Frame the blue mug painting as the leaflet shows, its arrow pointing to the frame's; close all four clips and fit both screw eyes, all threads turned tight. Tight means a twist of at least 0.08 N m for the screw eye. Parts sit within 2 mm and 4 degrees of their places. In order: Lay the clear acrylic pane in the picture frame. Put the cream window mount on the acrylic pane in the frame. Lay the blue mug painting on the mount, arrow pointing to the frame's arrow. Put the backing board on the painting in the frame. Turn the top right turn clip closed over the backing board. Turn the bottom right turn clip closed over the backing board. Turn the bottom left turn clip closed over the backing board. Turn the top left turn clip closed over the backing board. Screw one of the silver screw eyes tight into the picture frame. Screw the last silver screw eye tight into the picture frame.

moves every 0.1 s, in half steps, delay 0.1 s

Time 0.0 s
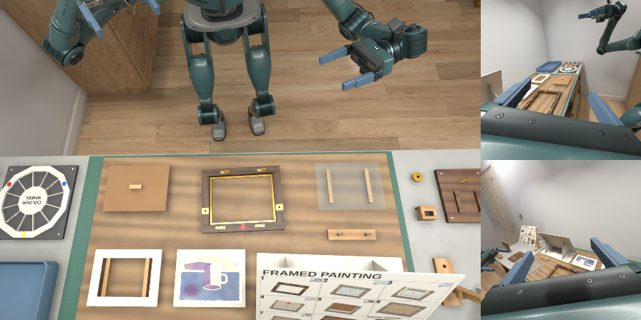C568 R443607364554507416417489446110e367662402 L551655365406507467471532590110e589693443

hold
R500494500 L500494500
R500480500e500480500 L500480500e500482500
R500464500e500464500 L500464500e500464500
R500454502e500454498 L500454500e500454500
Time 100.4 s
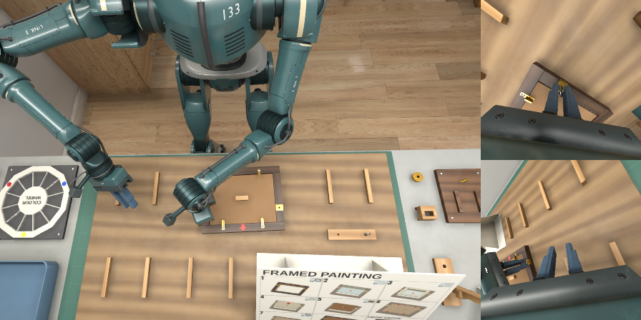C568 R411708294529580447410542514020e348631372 L463723294500600500461500592004e517682344

hold
hold
hold
L500500500500526500500
L500500500500556500500
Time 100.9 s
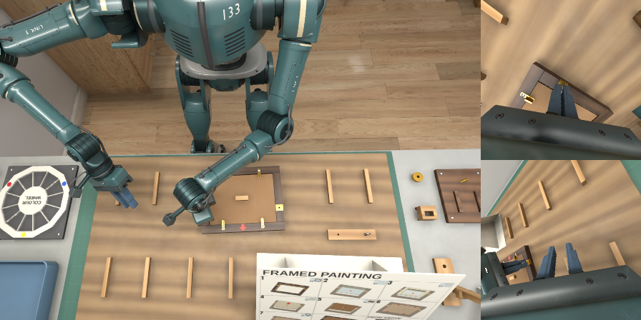C568 R411708294530580447410542514020e348631372 L463724294500600500469500595003e518682343

L500500500500582500500
L500500500500598500500e521482479
L500500500500606500500
L500500500500604500500
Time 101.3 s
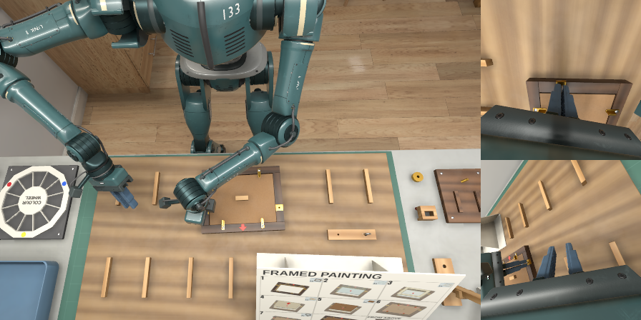C568 R411708294529580447410542514020e348631372 L463724294500600501536500593003e522679339

L500500500500606498500
L500500500500606498500
L500500500500608500500e517478481
L500500500500606500500
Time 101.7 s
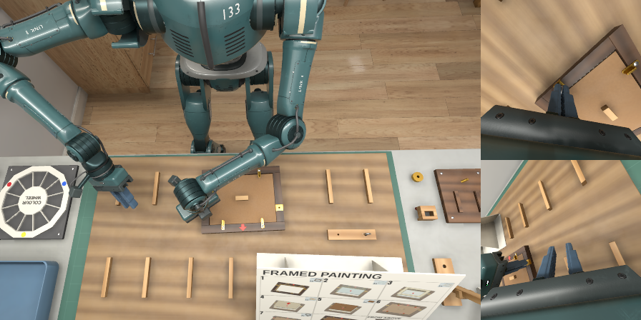C568 R411708294529580447410542514020e348631372 L463724294500600501592500539003e525675336

L500500500498606500500
L500500500498608500500
L500500500500606498500
L500500500500606498500
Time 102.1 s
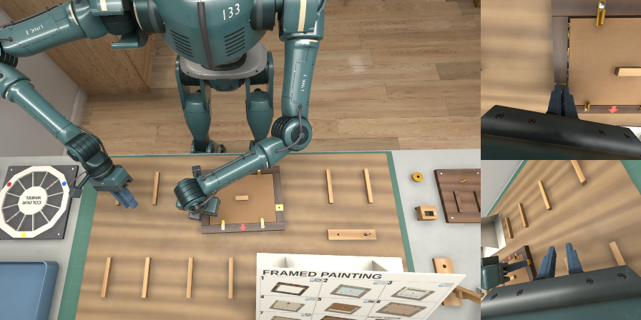C568 R411708294530580447410542514020e348631372 L463724294500600501592500461003e527671333

L500502500498608500500
L500502500500604500500e509480489
L500502500500584500500
L500502500500564500500
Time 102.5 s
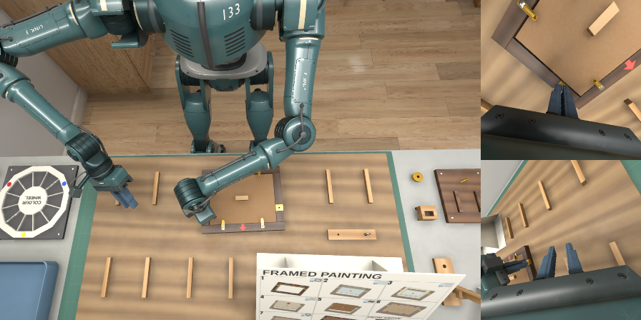C568 R411708294529580447410542514020e348631372 L463724294500600500542500409003e529667331

L500502500500550500500
L500502500500540500500
L500500500500532500500
L500500500500526500500
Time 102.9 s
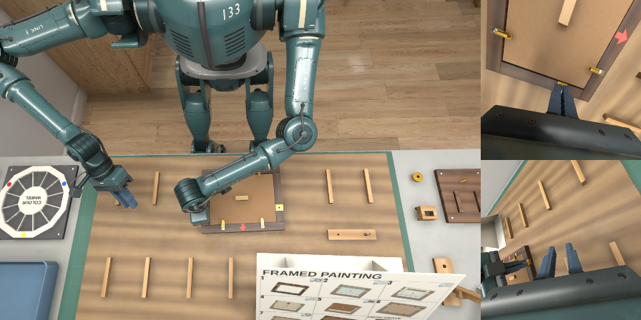C568 R411708294529580447410542514020e348631372 L463724294500600501511501401003e529666330

L500500500500520500500
L500500500500514500500
L500500500500508500500
hold
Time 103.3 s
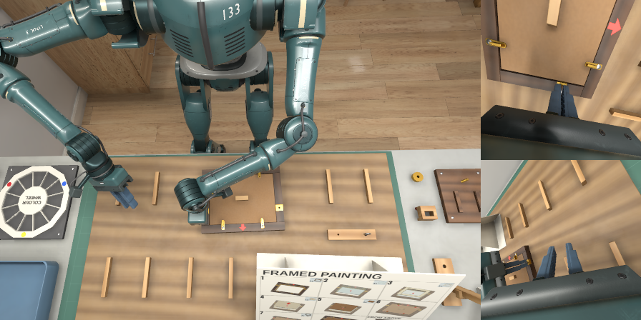C568 R411708294530580447410542514020e348631372 L463724294500600501501501400003e529665330

hold
L500500500500502500527
hold
hold
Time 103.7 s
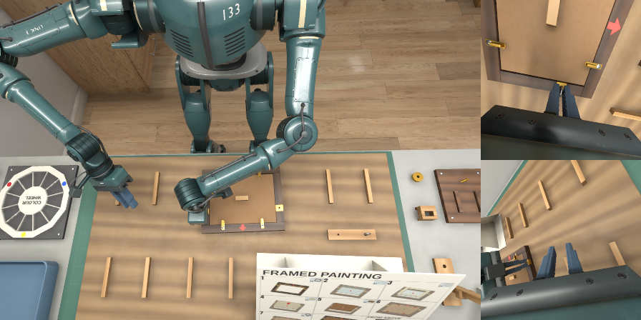C568 R411708294530580447410542514020e348631372 L463724294500600501501501400017e529665330

hold
hold
hold
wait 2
L500484500
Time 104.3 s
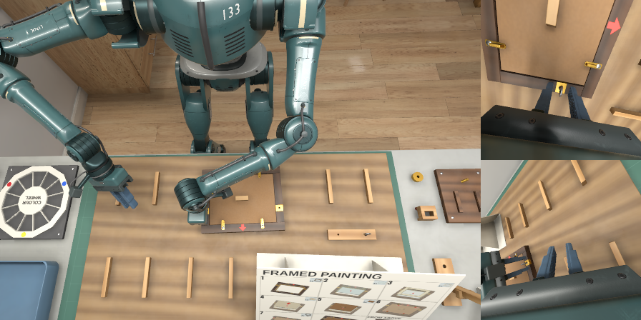C568 R411708294530580447410542514020e348631372 L463724294500600501500501400030e529665330

L504470502
L519462511
L541464521
L568468527e578494501
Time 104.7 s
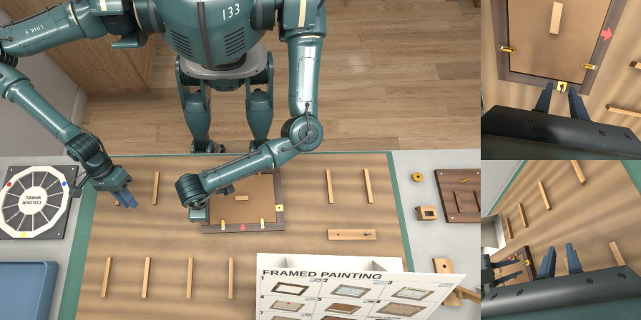C568 R411708294530580447410542514020e348631372 L468716296500600500500500400030e535664329

L592476528
L607482523
L611486515
L614490510
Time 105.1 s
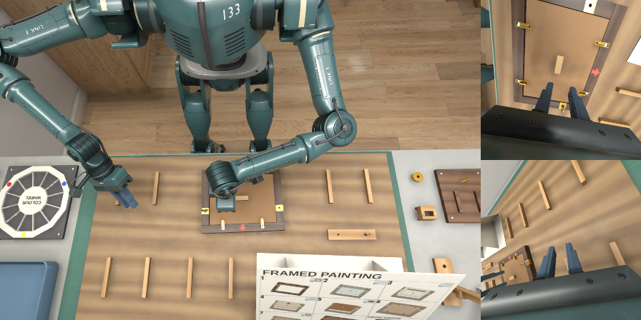C568 R411708294530580447410542514020e348631372 L489712300500600500500500400030e557663333

L614494504
L610496497500502500500
L611498493
L611500489
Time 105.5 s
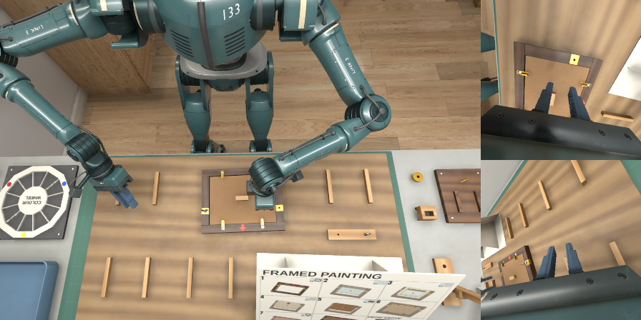C568 R411708294530580447410542514020e348631372 L514711300499600500499500400030e577661342

L611500485
L609500483
L610502479500500498500e550472539
L610504475
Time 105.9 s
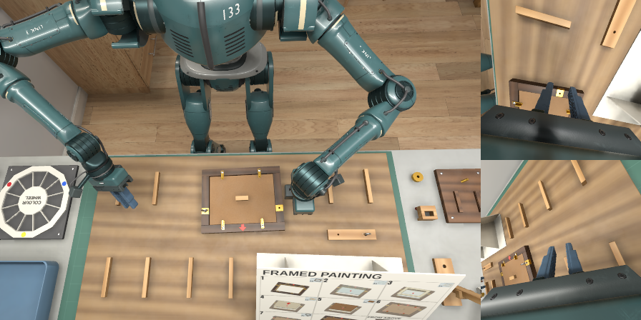C568 R411708294530580447410542514020e348631372 L538711296500600500499500400030e590656351

L608506471
L606508467
L603510463
L603512457
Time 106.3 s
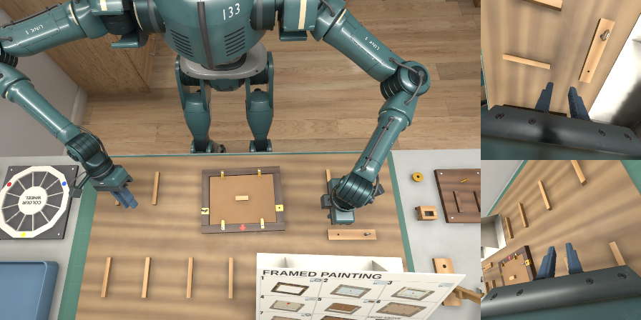C568 R411708294530580447410542514020e348631372 L562713289500600500499500400030e594653356

L595514452
L581518453
L563518458
L538514468
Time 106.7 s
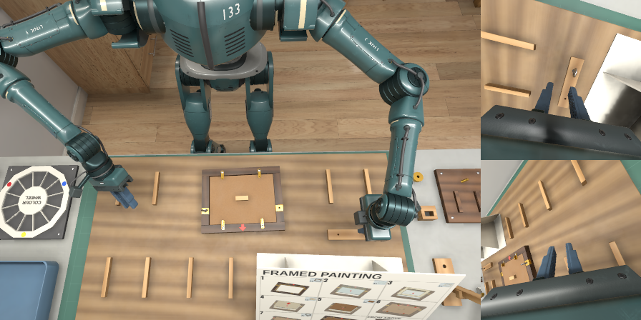C568 R411708294529580447410542514020e348631372 L580716279500600500499500400030e592653352

L522512477
L513508485
L507506488
L504502494
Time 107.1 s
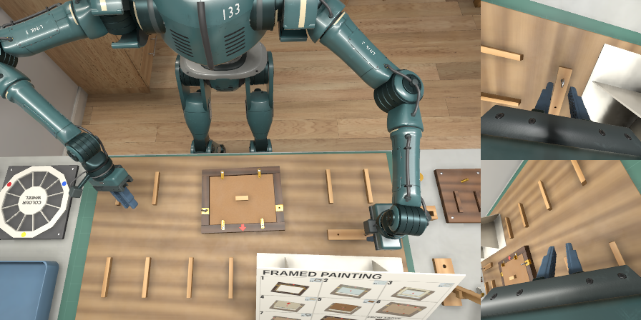C568 R411708294529580447410542514020e348631372 L584718275500600500499500400030e589653349

hold
hold
hold
L500512500
L500522500
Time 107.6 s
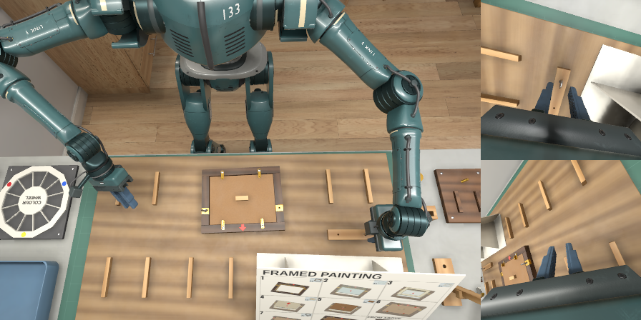C568 R411708294530580447410542514020e348631372 L584718275500600500499500400030e589654349

L500524500
L500524498
L500522500
L500516500
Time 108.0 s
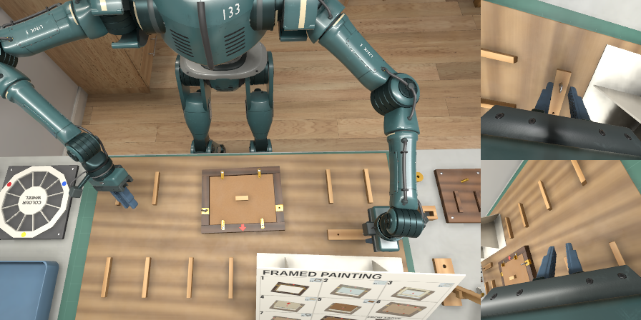C568 R411708294530580447410542514020e348631372 L584724275500600500499500400030e587656349

L500508500
hold
hold
L500500500500500500470
hold
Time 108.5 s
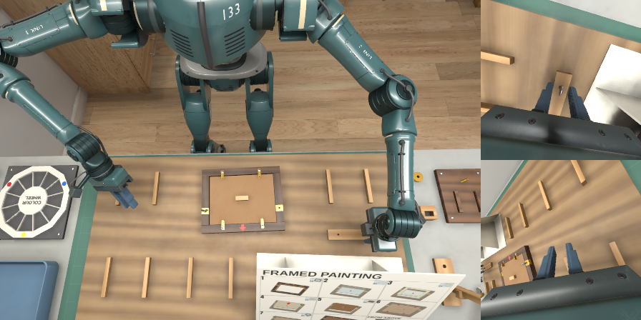C568 R411708294530580447410542514020e348631372 L584725275500600500499500400030e587656349

hold
hold
hold
hold
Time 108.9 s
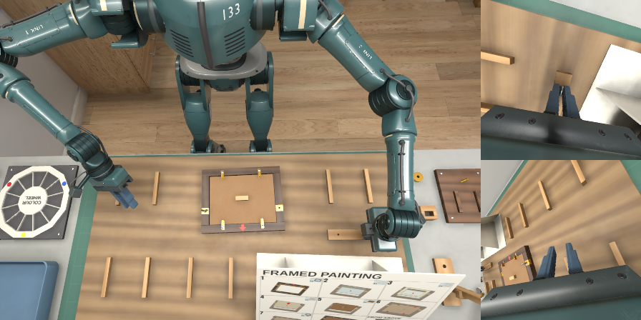C568 R411708294530580447410542514020e348631372 L584725275500600500499500400004e587656349

hold
hold
L498484502
L491470509
L472468534
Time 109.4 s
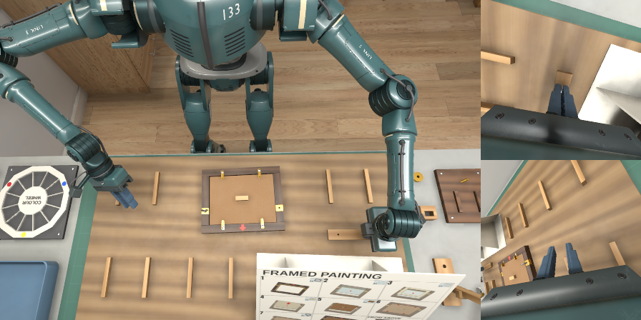C568 R411708294529580447410542514020e348631372 L583723275500600500499500400003e588655350

L450476559e543486547
L431482570e539486545
L415484571502498502500
L403488566
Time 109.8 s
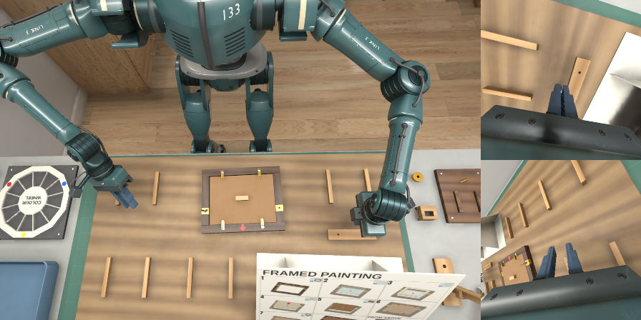C568 R411708294530580447410542514020e348631372 L572718287501600499499499400003e596653359

L398490557
L393492547502498500500
L389494537
L386496523500498500500
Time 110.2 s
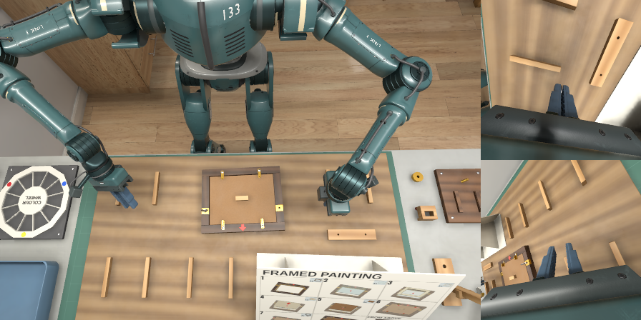C568 R411708294529580447410542514020e348631372 L549715299500600500501500400003e594656357

L389500509
L401504487500498502500
L418508472
L446512470
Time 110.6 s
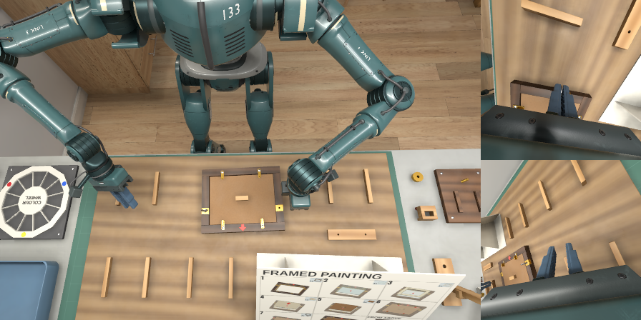C568 R411708294529580447410542514020e348631372 L526716300500600500502500400003e582661347

L472514476e472502476
L489514485
L498514494
hold
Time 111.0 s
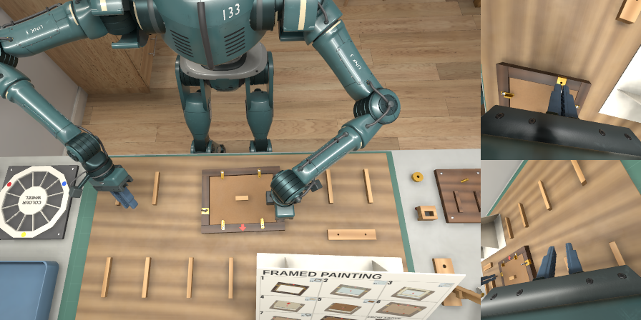C568 R411708294529580447410542514020e348631372 L521719295500600500502500400003e578662344

hold
hold
L500502500
L500506500
L500508500
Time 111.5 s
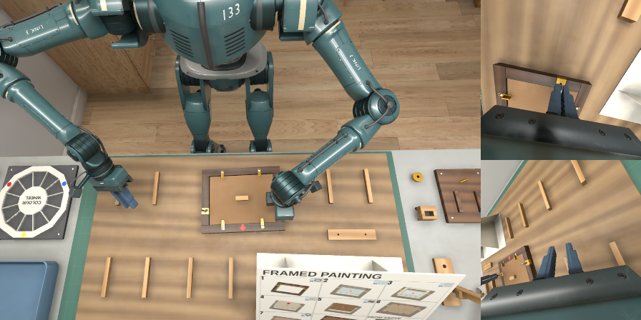C568 R411708294530580447410542514020e348631372 L521720295500600500502500400003e578662344

L500508500
L500508500
L502508500
L502506500
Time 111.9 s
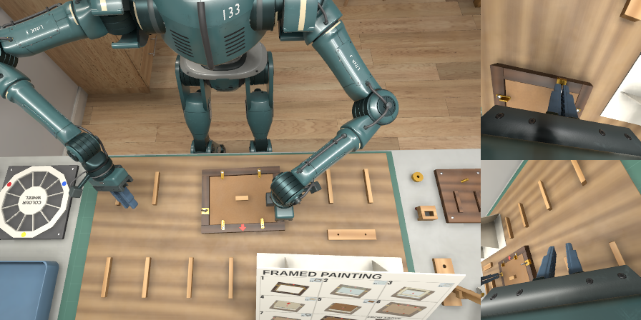C568 R411708294530580447410542514020e348631372 L521722295499600500502500400003e578663344

L500506500
L500504500
L500500500
hold
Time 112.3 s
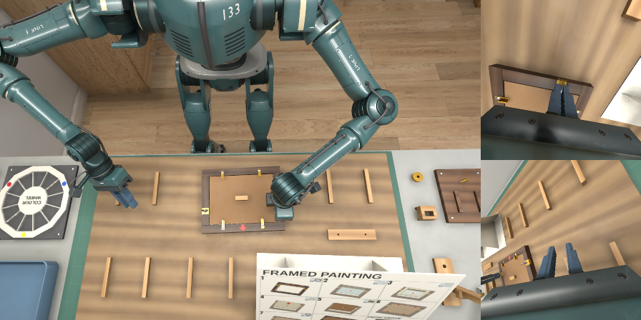C568 R411708294530580447410542514020e348631372 L521722295500600500502500400003e578663344

hold
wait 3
L500500500500504500500
L500502500500528500500
L500504500500556500500
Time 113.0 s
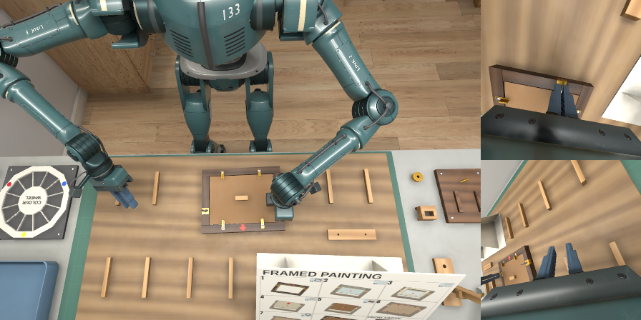C568 R411708294530580447410542514020e348631372 L521722295500600500494500400003e578663344

L500504500500584500500
L500504500500604500500
L500504500500614500500
L500504500500614500500
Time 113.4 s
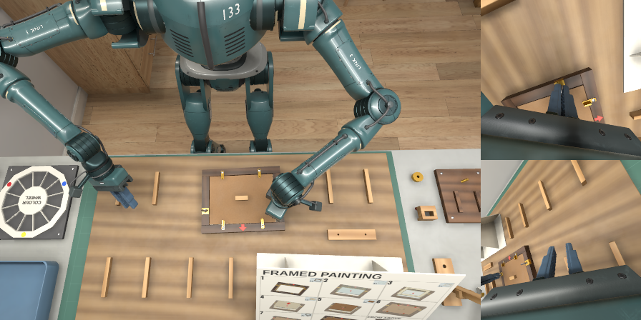C568 R411708294529580447410542514020e348631372 L521722295499600501429500429003e579660343

L500504500500612500500
L500504502500614500500
L500504502500616500500e501482492
L500504502500612500500
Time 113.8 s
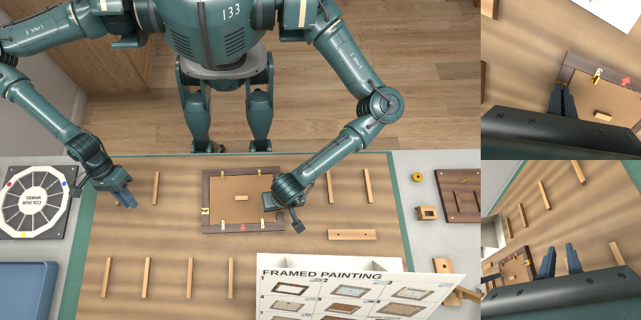C568 R411708294529580447410542514020e348631372 L521722295500600501400500507003e579657342

L500504500500594500500
L500504500500572500500
L500502500498540500500
L500502502500516500527
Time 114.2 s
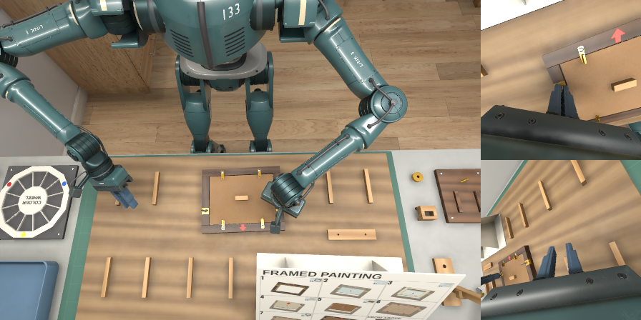C568 R411708294530580447410542514020e348631372 L521722295500600501417499556003e579655341

hold
L498500500
hold
hold
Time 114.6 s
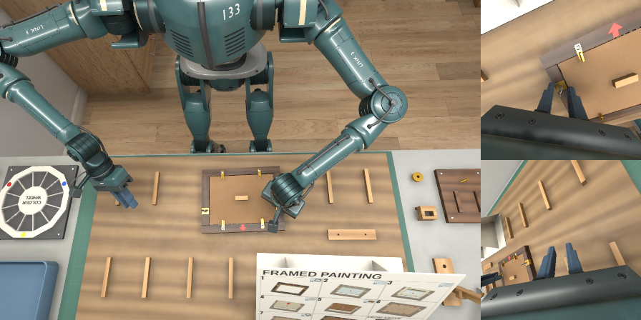C568 R411708294530580447410542514020e348631372 L521722296500600501418499558030e579655341

hold
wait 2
L502500500500470500500
L502500500498438500500
L500500500500412500500
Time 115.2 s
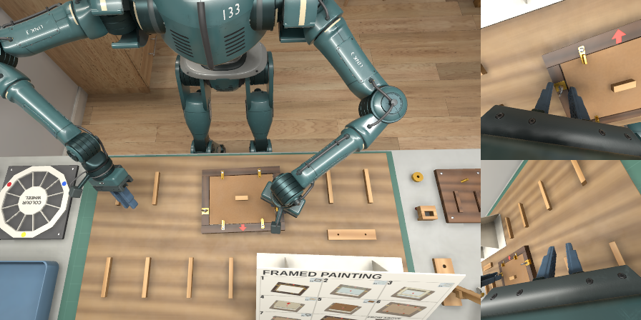C568 R411708294530580447410542514020e348631372 L521722295500600500407500538030e579656342

L500500500500394500500
L500500500500384500500e498510502
L500500500500382500500
L500500500500384500500
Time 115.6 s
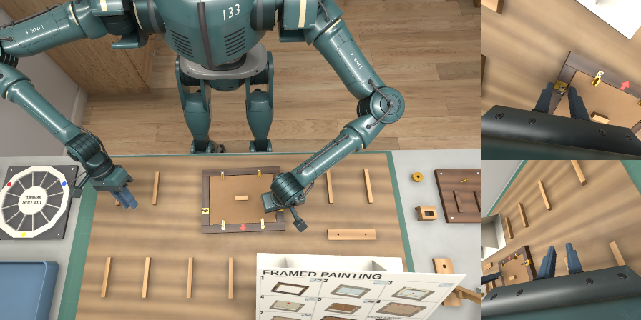C568 R411708294530580447410542514020e348632372 L521722295500600500410500457030e579659342

L500500500500382500500
L500500500500382500500
L500500500500384500500
L500500500500384500500e496512504
